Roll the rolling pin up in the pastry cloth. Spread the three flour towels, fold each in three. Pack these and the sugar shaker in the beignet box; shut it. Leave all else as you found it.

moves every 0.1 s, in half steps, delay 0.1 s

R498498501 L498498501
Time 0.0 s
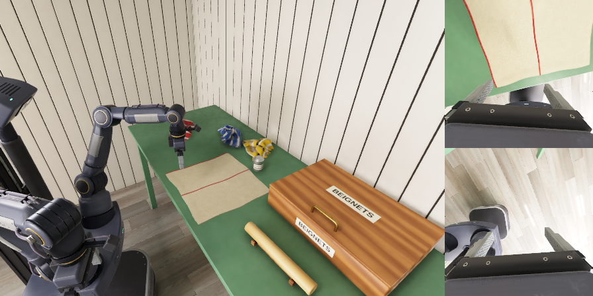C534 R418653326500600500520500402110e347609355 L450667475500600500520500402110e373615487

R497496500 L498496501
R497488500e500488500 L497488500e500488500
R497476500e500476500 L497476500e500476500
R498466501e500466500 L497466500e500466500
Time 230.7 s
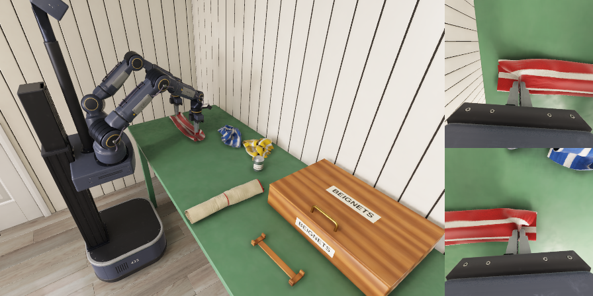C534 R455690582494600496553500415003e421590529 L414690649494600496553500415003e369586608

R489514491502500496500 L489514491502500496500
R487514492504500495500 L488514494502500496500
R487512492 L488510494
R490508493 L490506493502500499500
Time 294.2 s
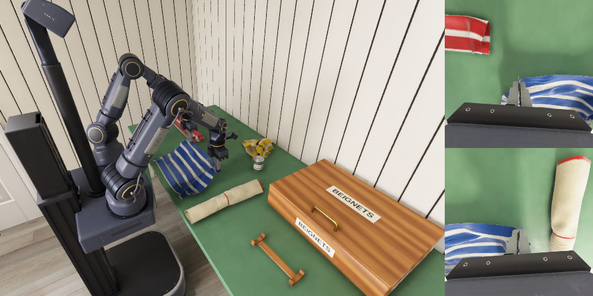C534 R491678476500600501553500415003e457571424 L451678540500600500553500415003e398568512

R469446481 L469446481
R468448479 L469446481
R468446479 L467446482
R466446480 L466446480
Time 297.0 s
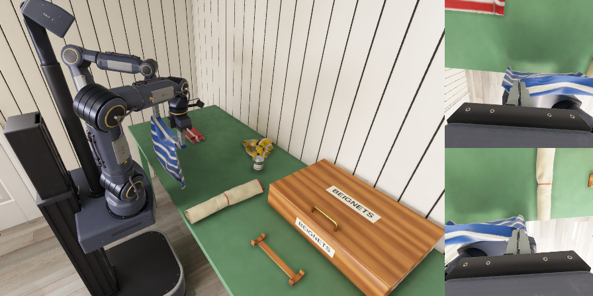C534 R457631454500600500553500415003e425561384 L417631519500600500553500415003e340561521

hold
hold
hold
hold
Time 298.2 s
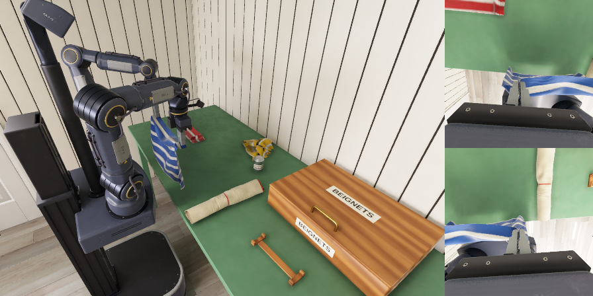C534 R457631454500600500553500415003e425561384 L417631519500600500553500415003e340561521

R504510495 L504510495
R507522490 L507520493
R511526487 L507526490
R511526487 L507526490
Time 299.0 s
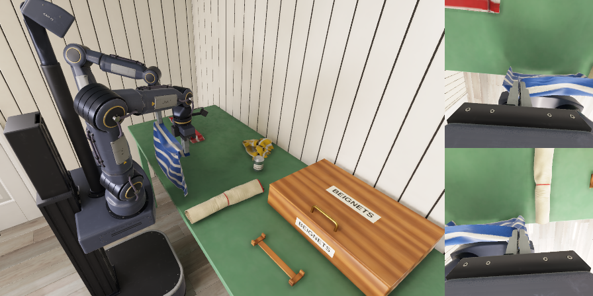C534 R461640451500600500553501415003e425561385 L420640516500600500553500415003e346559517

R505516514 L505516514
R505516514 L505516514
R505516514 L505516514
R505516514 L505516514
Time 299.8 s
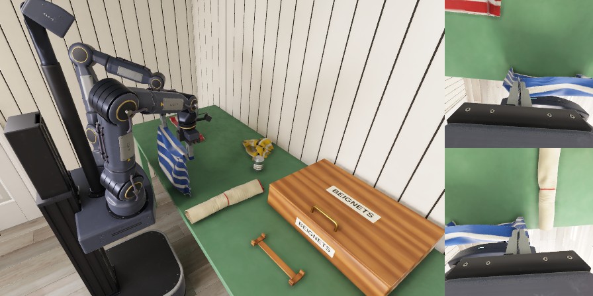C534 R464647457500600500553500415003e430560392 L423647522500600500553500415003e352558515

R505516514 L504516512
R505514514 L507516513
R511516515 L512516516
R519516516 L519516516
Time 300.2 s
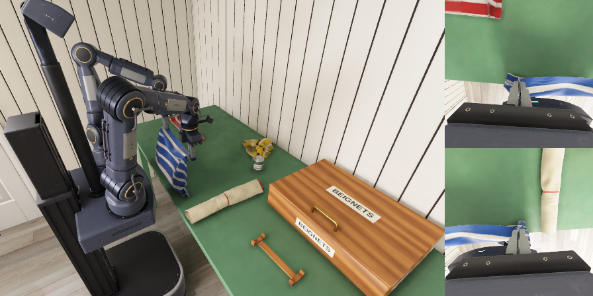C534 R465651460500600500553500415003e433560396 L425651525500600500553500415003e356557513

R523516515 L521516515
R522516514 L523516515
R521516515 L522514516
R521516515 L521516515
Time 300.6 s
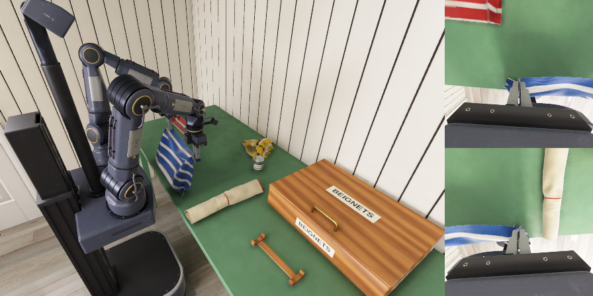C534 R471655464500600500553500415003e439561403 L430655529499600500553500415003e366557510

R522516516 L522516514
R523516515 L522516514
R526520516 L524520517
R523522515 L524522517
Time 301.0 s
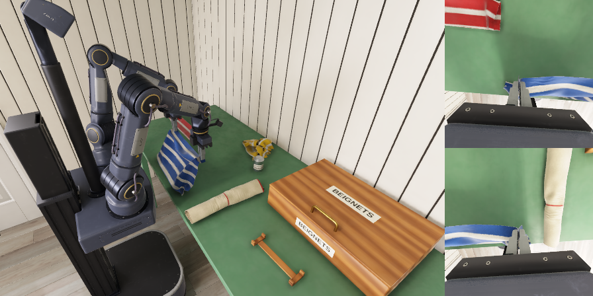C534 R476659467500600500553500415003e442562407 L435659532500600500553500415003e372558510

R514516509 L515516511
R504504502
hold
hold
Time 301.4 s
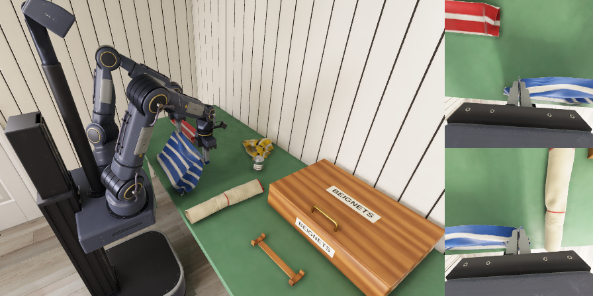C534 R479662469500600500553500415003e445563411 L438662534500600500553500415003e378560510

hold
hold
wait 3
R510510507 L512510506
R522522514 L524522512
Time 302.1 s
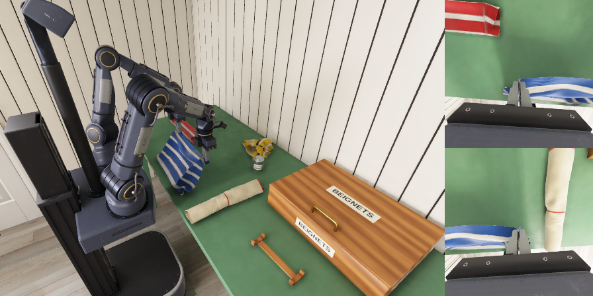C534 R479662469500600501553501415003e445563411 L439662534500600500553500415003e378560510

R530530518 L530530518
R529528516 L527528517
R526526516 L526526516
R526526516 L526526516
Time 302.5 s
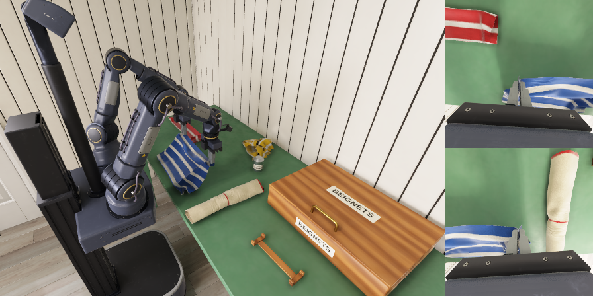C534 R486669473500600500553500415003e450566417 L445669538499600500553500415003e387563511

R527528517 L527526517
R527526517 L527526517e541522505
R527526517 L527526517e541524505
R527528517 L527528517e540526511
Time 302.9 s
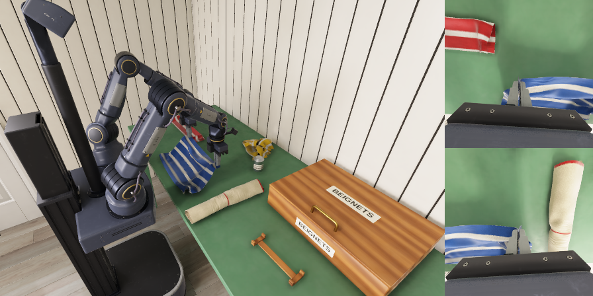C534 R492675477500600500553500415003e456570423 L451675542500600500553500415003e396567512

R527530517 L527530517e538526512
R526530516 L526530516e537528513
R526530516 L526530516e535528511
R524528517 L526530516e534530513
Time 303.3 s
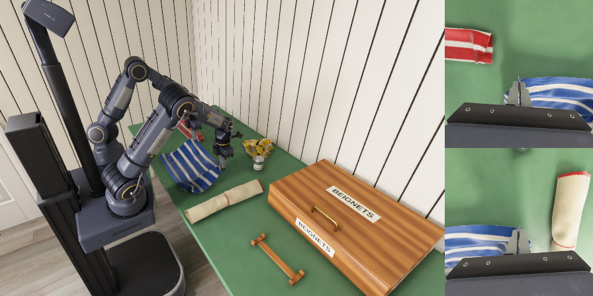C534 R498682481500600500553500415003e461576428 L458681546499600500553500415003e404573515

R524528517 L524530517e532530514
R526530516 L524530517e532532514
R526530516 L526530516e531532512
R524530517 L526530516e529534513
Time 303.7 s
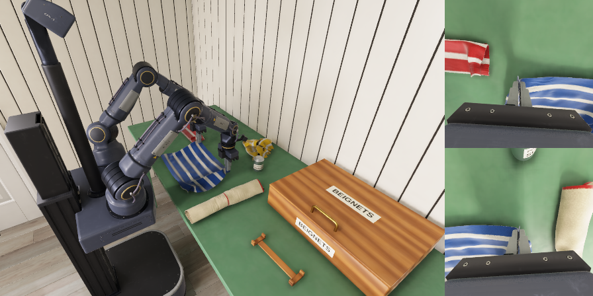C534 R504688485500600500553500415003e466582434 L464688550499600500553500415003e411579517

R524530517 L524530517e529536513
R523530515 L523528515e527534513
R521522512 L521522512e521528512
R517512510 L515514511e516522508
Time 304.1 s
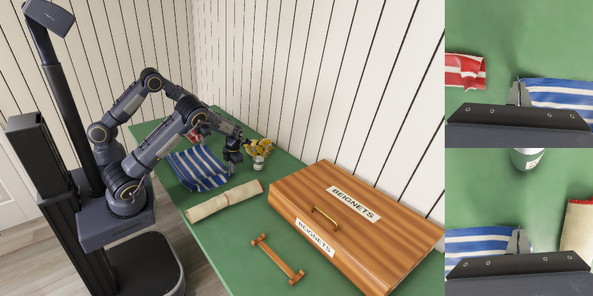C534 R510695488500600500553500415003e471589438 L469695553499600500553500415003e417586520

R514510509 L513510511e515522507
R513510511 L514508509
R514510509 L514510509
R514510509 L514510509
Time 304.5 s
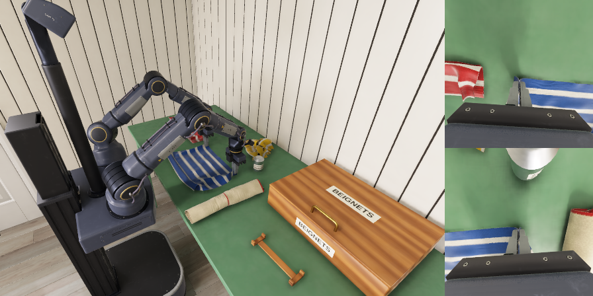C534 R514698491500600500553500415003e473593441 L473698555500600500553500415003e420591522

R514510509 L514510509
R513508508 L513510508
R508506504 L508504504
hold
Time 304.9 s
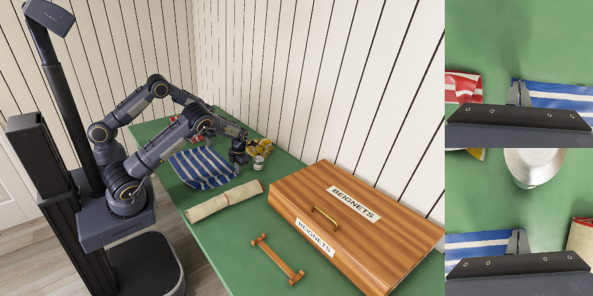C534 R517700492500600500553500415003e475597443 L476700557500600500553500415003e422595523

hold
hold
R486474491 L487476492
R474452482 L476452483
R471440477 L469440478
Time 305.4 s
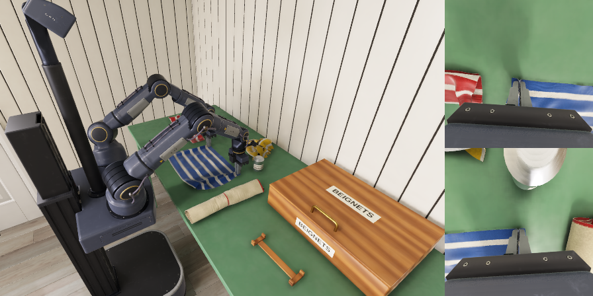C534 R516699492500600500553500415003e474596442 L476699557500600500553500415003e421593523

R472444478 L470444479
R473444480 L472446481
R472446478 L472446481
R472444478 L472444478
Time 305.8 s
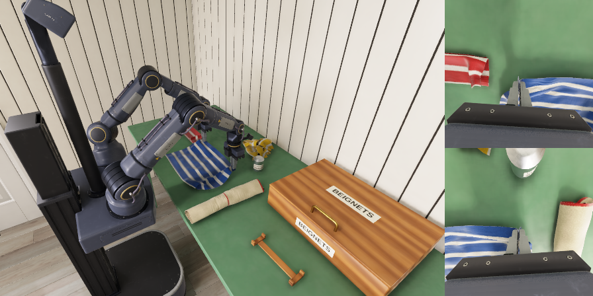C534 R510686488500600501553500415003e468585436 L469686553500600500553500415003e414583519

R472444478 L471444477
R468440473 L468440473
R465438469 L466436470
R465436466 L464436467
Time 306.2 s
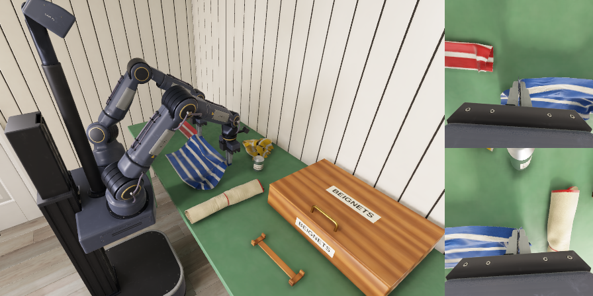C534 R503672482500600501553500415003e460574426 L462672547500600500553500415003e402571514

R465438466 L464438467
R464438467 L465438466e450468479
R464436467 L465436466e448470479
R465436466 L465436466e447474484
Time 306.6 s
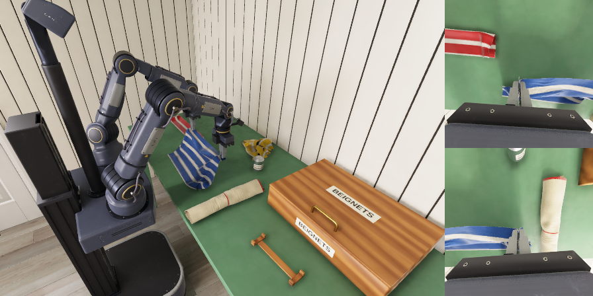C534 R497661475500600501553500415003e453568419 L456661541500600500553500415003e393565511

R465436466 L464438467e443476489
R464438467 L465438469e443480492
R465438469 L465438469e444484494
R465436466 L464436467
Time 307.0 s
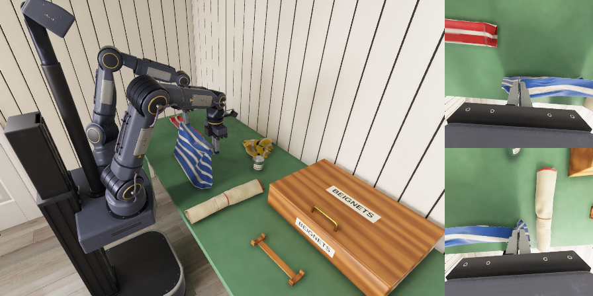C534 R490647468500600501553501415003e445563408 L449647534500600500553500415003e380560508

R465438466 L464438467
R465436466 L465436466
R468440469 L468442469
R479462481 L479464481
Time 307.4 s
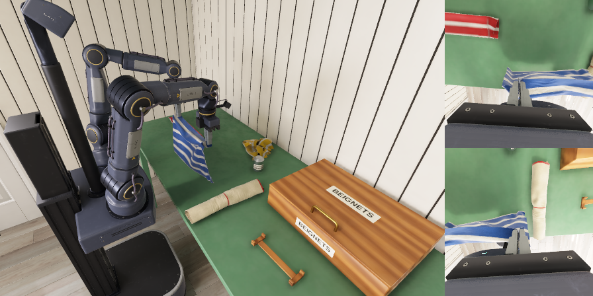C534 R482634461500600501553501415003e436561399 L441633527500600501553500415003e367557508

hold
L499498498
hold
hold
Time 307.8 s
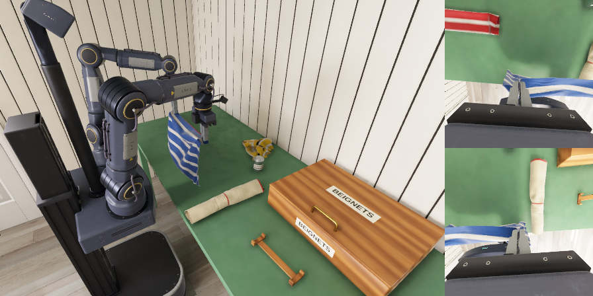C534 R480629459500600500553500415003e434560396 L439629524500600500553500415003e363557509

hold
hold
hold
hold
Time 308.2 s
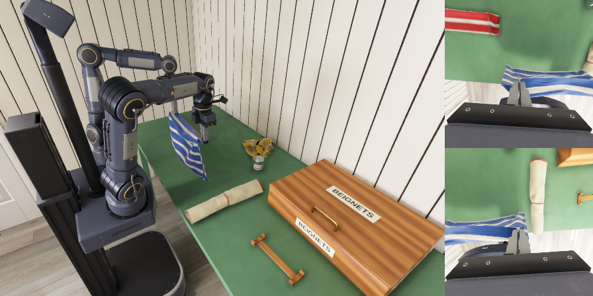C534 R480629458500600500553500415003e434560396 L439629524500600500553500415003e363557509

hold
hold
hold
hold
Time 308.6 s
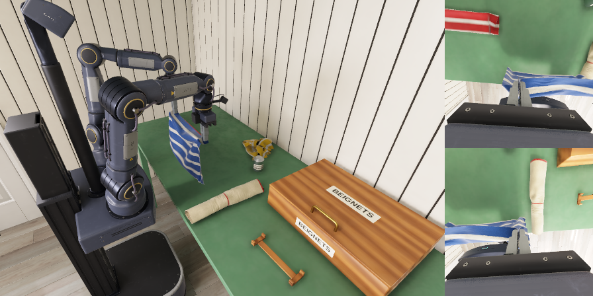C534 R480629458500600500553500415003e434560396 L439629524500600500553500415003e363557509

hold
hold
hold
hold
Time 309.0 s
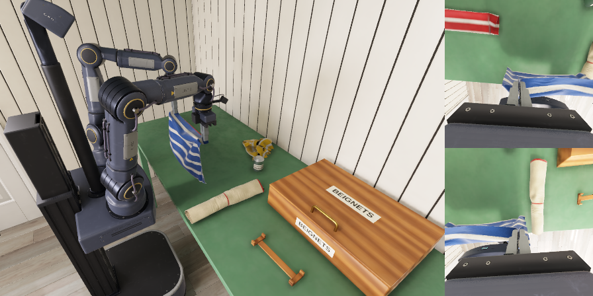C534 R480629459500600500553500415003e434560396 L439629524500600500553500415003e363557509

hold
hold
hold
hold
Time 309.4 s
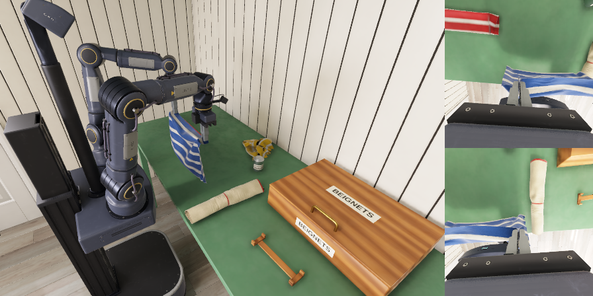C534 R480629459500600500553500415003e434560396 L439629524500600500553500415003e363557509

hold
hold
hold
hold
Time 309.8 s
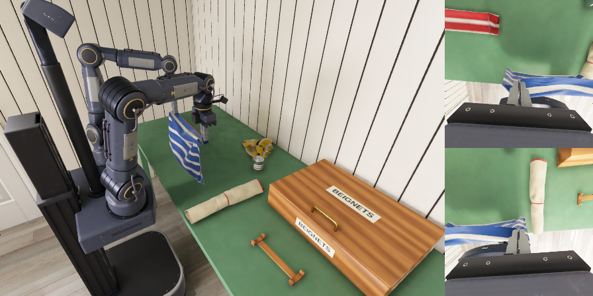C534 R480629459500600500553500415003e434560396 L439629524500600500553500415003e363557509

hold
hold
hold
hold
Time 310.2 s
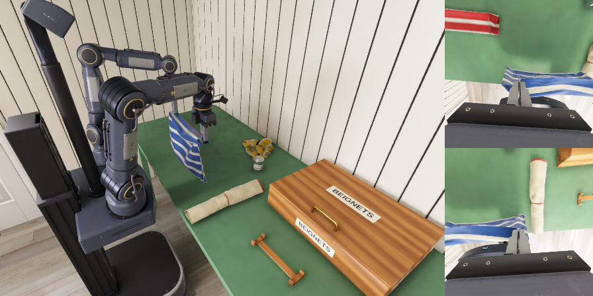C534 R480629459500600500553500415003e434560396 L439629524500600500553500415003e363557509

hold
hold
hold
hold
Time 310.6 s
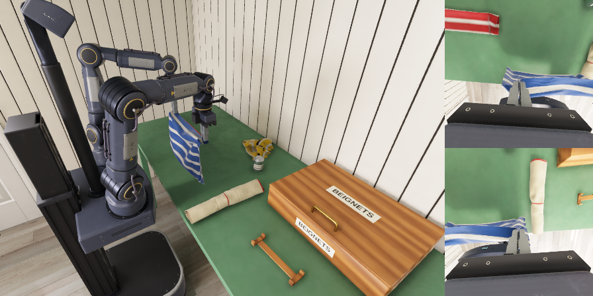C534 R480629459500600500553500415003e434560396 L439629524500600500553500415003e363557509

hold
hold
hold
hold
